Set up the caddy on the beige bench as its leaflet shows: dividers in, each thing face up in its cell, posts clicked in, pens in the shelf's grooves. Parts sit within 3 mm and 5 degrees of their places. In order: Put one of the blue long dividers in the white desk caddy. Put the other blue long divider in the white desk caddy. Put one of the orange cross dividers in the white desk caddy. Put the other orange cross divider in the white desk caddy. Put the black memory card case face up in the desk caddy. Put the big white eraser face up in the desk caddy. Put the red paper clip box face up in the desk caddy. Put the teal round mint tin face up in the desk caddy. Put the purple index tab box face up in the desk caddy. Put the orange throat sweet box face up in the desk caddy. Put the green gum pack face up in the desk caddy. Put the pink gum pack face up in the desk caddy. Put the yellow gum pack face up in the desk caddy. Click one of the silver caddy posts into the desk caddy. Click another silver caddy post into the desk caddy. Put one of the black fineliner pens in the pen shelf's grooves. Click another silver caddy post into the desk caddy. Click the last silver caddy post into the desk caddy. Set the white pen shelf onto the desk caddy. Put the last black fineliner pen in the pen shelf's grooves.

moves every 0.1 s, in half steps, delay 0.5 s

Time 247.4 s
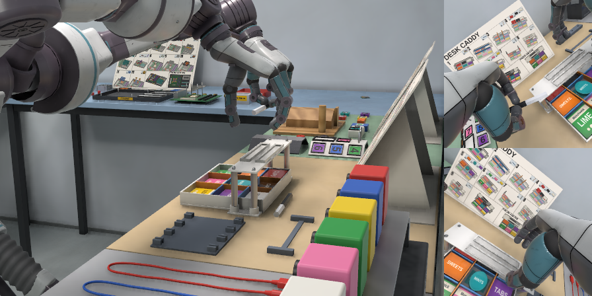C514 R515560555501600500596499473064t521515653i534600655m509600655e426497464 L527564608496600493416501554000t524455633i527431636m509444579e472514737

R443500403500478500500e378544449 L480528410496482499500
R445500404500478500500e384550458 L487536443497488500500
R443500405500478503500e383546466 L494536475
R444500408500476503500 L500522497
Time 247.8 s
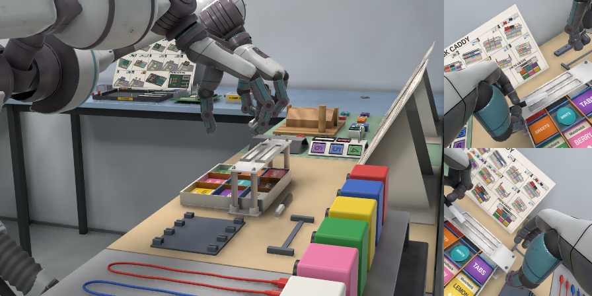C514 R503559536500600500599500490064t521515653i534600655m509600655e404505447 L521566584497599490409501541000t524455633i527431636m509444579e486503717

R444500411500478503500 L500510503498500499500t501494497i501506496
R449508417500480500500 Lt501497498i501504497
R458520429500484500500 L498500499
R475530454499490502500 Li501504498m500500501
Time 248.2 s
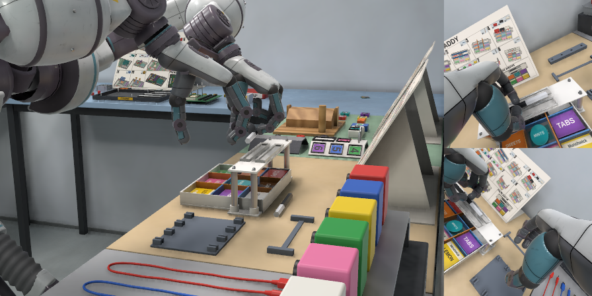C514 R491559516501600500600499505064t521515653i534600655m509600655e379514437 L517572566498599488404501529000t524455633i527431636m509444579e495498696

R490532480500496503500 Lt500496499
R500520497
R502508501
hold
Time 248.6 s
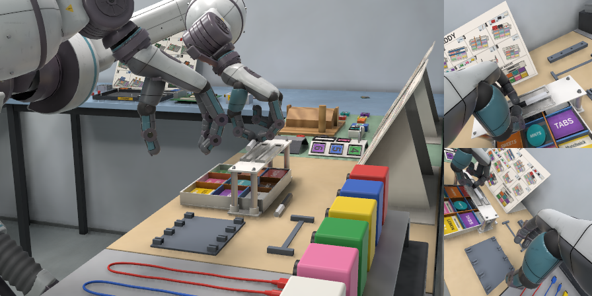C514 R480560499501600500598500521064t521515653i534600655m509600655e358524433 L517574566498599487404502528000t524455633i527431636m509444579e496499695

hold
L500506500496504499500
L502512501492506497500
L500518503491508498500t500496498i501505497
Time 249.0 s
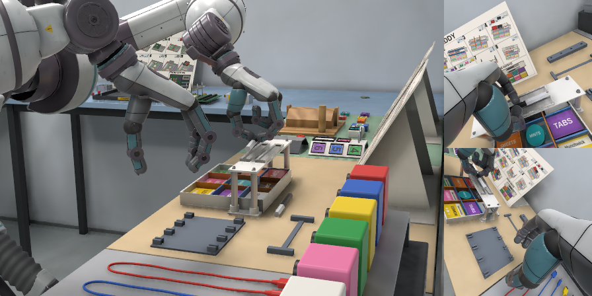C514 R476565493500600500597500525064t521515653i534600655m509600655e351528433 L517575566498599487404502528000t525455633i527431636m509444580e496499695

L499518502491506498500t500497498
L500518500494504498500
L501516498
L501510498
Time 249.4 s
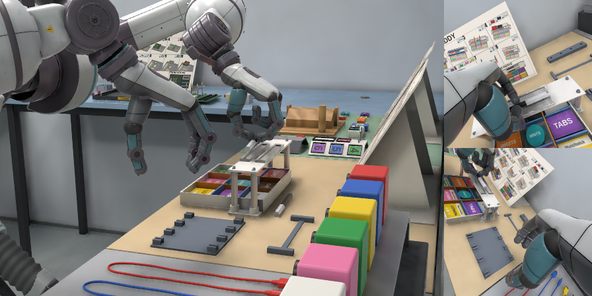C514 R476565493500600500597500525064t521515653i534600655m509600655e351528433 L517575566498599486404502529000t525455633i527431636m509444580e496500695

L500504500
Lt500496499
Lt500495498
Lt500494498i501506497m500500499
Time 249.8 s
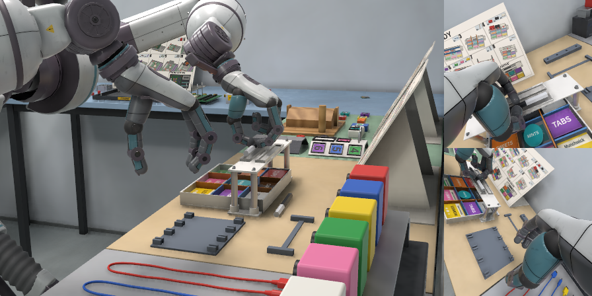C514 R477565493500600500597500525064t521515653i534600655m509600655e351528433 L517578566499598481406505533000t525455633i528431636m509444580e496504699

Ri500502500m500499499
Rt500493501i497509502m499487494
Rt500483501i494519501m498468476 Li501507496
Rt500476499i493524499m499459455
Rt501480498i493515498m500470449
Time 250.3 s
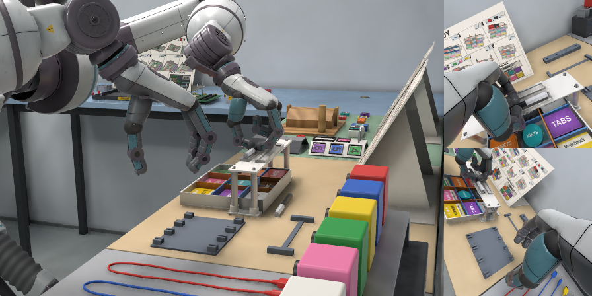C514 R476565493500600500597500525064t521515653i534600655m509600655e351528433 L517579566499598481406506533000t524455633i528431635m509444580e496504699

Rt500486498i493511497m501486463
Rm501496483
Rm501499493
hold
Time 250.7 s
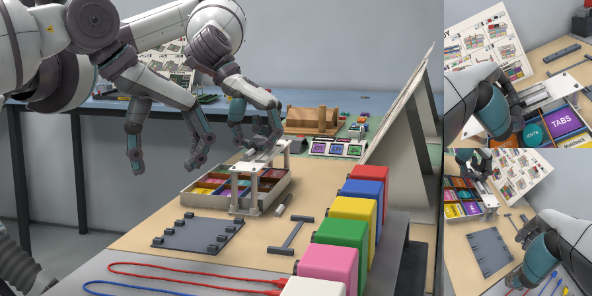C514 R476565493500600500597500525069t521508654i531610656m508585647e351528433 L517579566499598481406506533000t524455633i528431636m509444579e496504699

Rt500505502i500493502 Li501506497
Rt500509502i500489502 Lt500498499i500503499
Rt500511501i500487501 Lt500501500i500499500
Rt500511500i500489500
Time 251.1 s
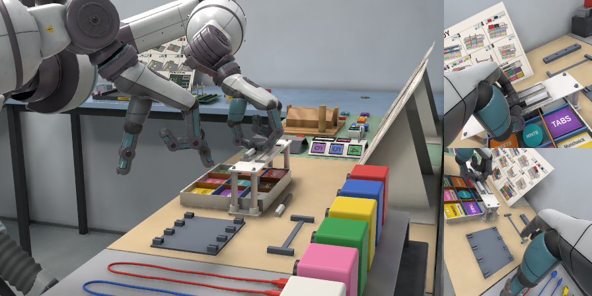C514 R476565493500600500597500525084t522487652i522628653m508555596e351528433 L517579566499598481406506533000t524455633i527431636m509444579e496504699

Rt500509500i500490500 Li500499500
Rt500505499i500490500 Lt500502501i500499500
Rt500502498i500489500 Lt500504501i500497500
Rt500505499i500489500 Lt500506500i500495499
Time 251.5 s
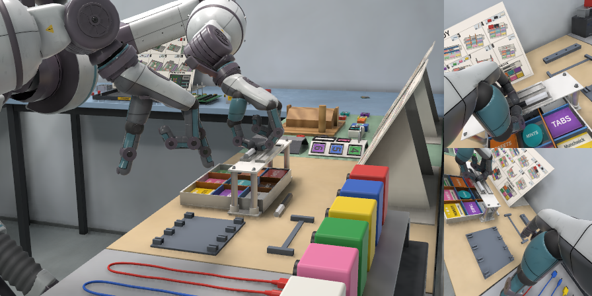C514 R476565493500600500597500525079t521490653i522623654m509555593e351528433 L517579566499598481406506533000t524455633i527431636m509444579e496504699

Rt500508500i500489500 Lt500507501i500497500
Rt500510500i500489500 Lt500506501
Rt500511500i500489500 Lt500505501
Rt500511500i500495500
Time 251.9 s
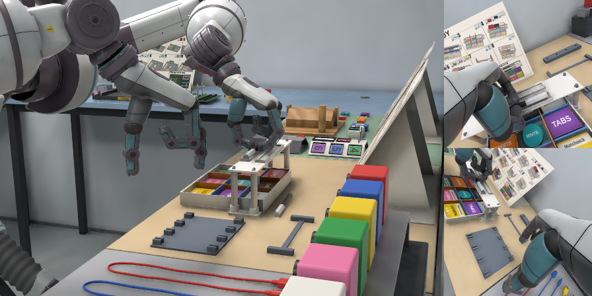C514 R476565493500600500597500525059t522502654i522609655m509555593e352528433 L517580566499598481406506533000t524455633i527429636m509444579e496504699

Rt500511500i500496500 Lt499503501
Rt500511500
Rt500499500i500497500 Lt499497500i499499499m500501506
Rt500504499i501492499m500500498 Lt500496500m500502509
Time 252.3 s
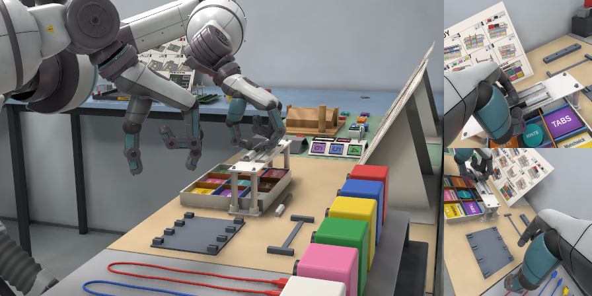C514 R476565493500600500597500525045t521509653i522595655m509555593e352528433 L517580566499598481406506533005t525460632i527425636m509444579e496504699

Rt500501500i500499500m500500501 Lm500502509
Rt500505500i500502500m500500501 Li500499500m500500507
Rt500502500i500502500 Lt500498500m500500505
R507500508500496500500t500503500i500502500 Lm500500503
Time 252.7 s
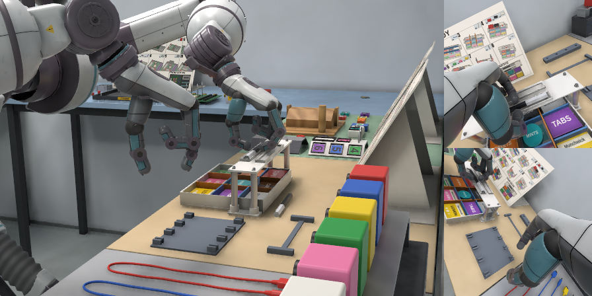C514 R477565493500600500597500525029t522522653i522589655m509555593e351528433 L517580566499598481406506533009t524464633i527425636m509444579e496504699

R518500519502490501500e520484500 Lm500500501
R535502536504480501500e546482502 Lt501498499
R551502553506472502500e568480503
R564502568508466503500
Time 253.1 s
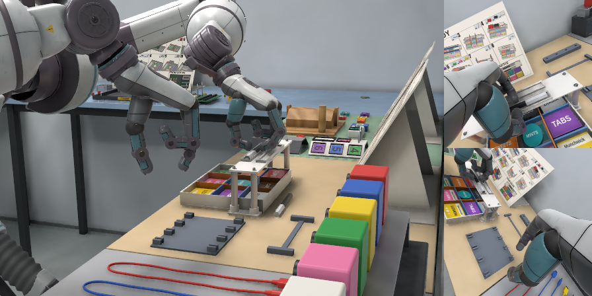C514 R476565493500600500597500525025t522525653i522586655m509555593e351528433 L517580566499598481406506533005t524461633i526424635m509446588e496504699

R574500578508460503500 Lt500498499
R579502581508458503500
R579504584508456506500e628488528
R579502584508456506500e631488538 L503488500t500497499
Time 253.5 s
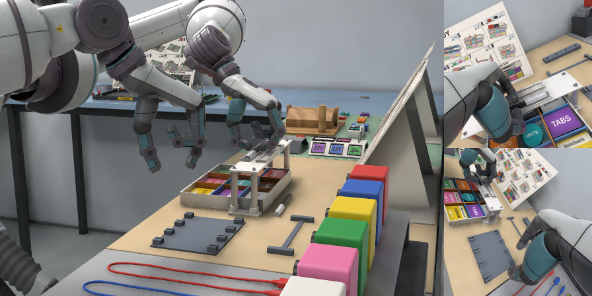C514 R480565496499600501595500532023t522528653i523588654m509555593e356526433 L517580566499598481406506533005t524460634i527424635m509446591e496504699

R581502585508456506500e635498546 L502472501
R581504585507458508500e638508556 L503450512500502500500
R579502584505458506500e637512564 L506434529502506501500t500500499m500500501
R577512585505458506500e632518571 L511444563504514501500t500502500e458496573
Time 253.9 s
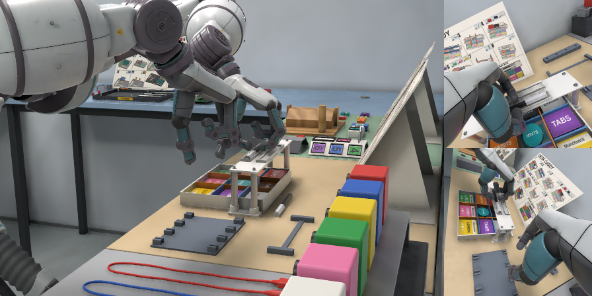C514 R494565511496600505583500556023t522528653i523588654m509555593e378523435 L517580566499598481406506533005t524460633i527424635m509446591e496504699

R573528582505460506500e624524578 L516462592507520500500e449522599
R560562567502468507500e600538567 L520484610507524500500t500501501m500500501
R544584548502478504500e567546547 L524486612507524500500
R523600522500488503500e538552526 L522490611507526500500
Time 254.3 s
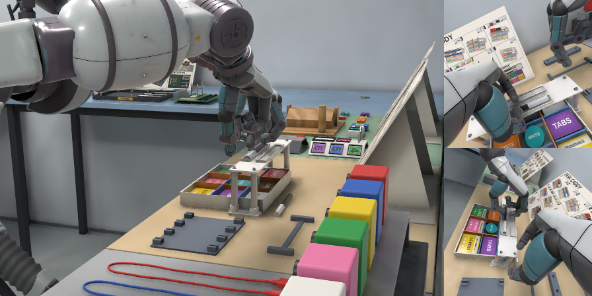C514 R510565528488599508562501579023t522528653i523588654m509555593e406522444 L517575566499598481406506534002t524458633i527424635m509446591e495502700

R508596506e514546508 L519488609508526499500
R500576497e501536498 L519490609508524499500
R497554500500500497500e500528497 L519488612508524499500
R500528500e495512496 L521490613508524499500
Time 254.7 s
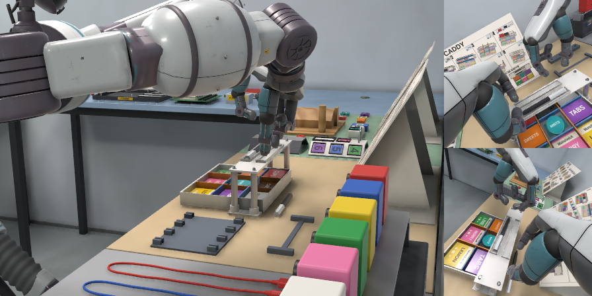C514 R524571544481598507538500592023t522528653i523588654m509555593e431527459 L520566582498599485411505545004t524459633i527424635m509446592e485505718

R500514500 L521490613507524498500
L520488610508526496500
L519490609510526497500
L519496602510524497500
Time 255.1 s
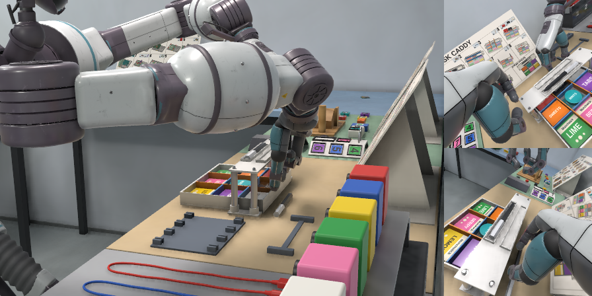C514 R527590547479598507533500594023t522528653i523588654m509555593e436536462 L524564605497600491420503560004t524459633i527424635m509446592e472514737

L517504590507520498500
L513518562504514498500
L506528532
L501524508
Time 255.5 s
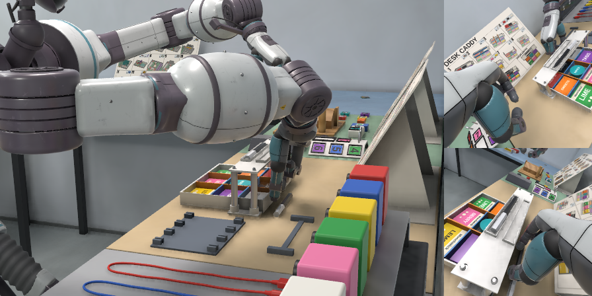C514 R527594547481598507533500595023t522528653i523588654m509555593e436538462 L529562628498600496432502573004t524459633i527424635m509446592e459523750

L500512500
hold
hold
R499512502500500503500
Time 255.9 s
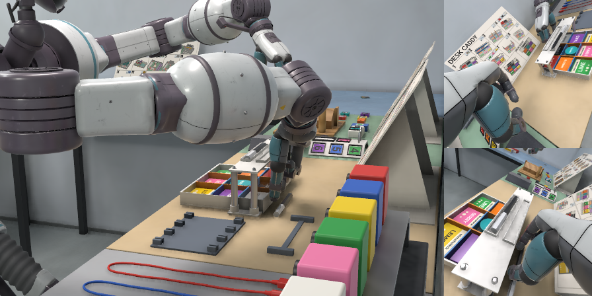C514 R527593547481598507533500594023t522528653i523588654m509555593e436538462 L532562646501600500443501582004t524459633i527424635m509446592e451530756

R499524502
R500530500
R501522498499500502500
R500512500
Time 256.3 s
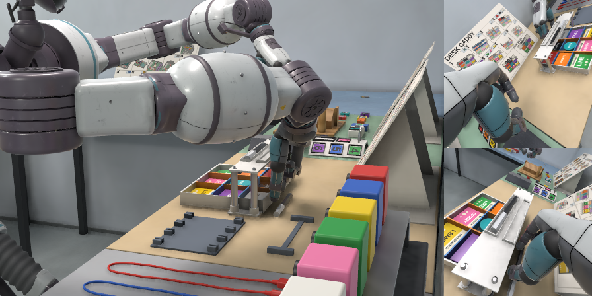C514 R527593547481598507533500594023t522528653i523588654m509555593e436538462 L533565647500600500444500583004t524459633i527424635m509446592e450532756

hold
hold
hold
R501502498500504500500t499499500
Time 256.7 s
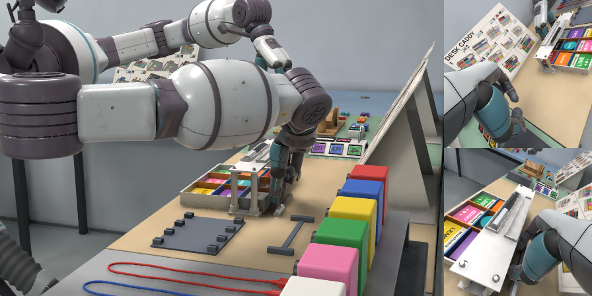C514 R527597547479598507533500594023t522528653i523588654m509555593e436540462 L533565647500600500443500582004t524459633i527424635m509446592e450531756

R505502496500510500500i499501500
R509502494500518500500
R510502493500524500500e485488486
R513502490501528498500e480484483
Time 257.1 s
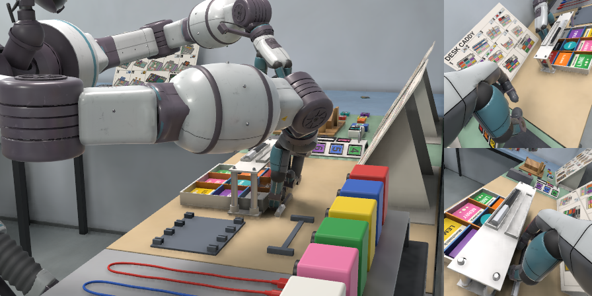C514 R527598547479597506533501594023t522528653i523588654m509555593e436540462 L533565647500600500443500582004t524459633i527424635m509446592e450531756

R514502491501530498500
R514502491500530500500i499500501
R514502491500530500500i500500501
R513502490500530500500
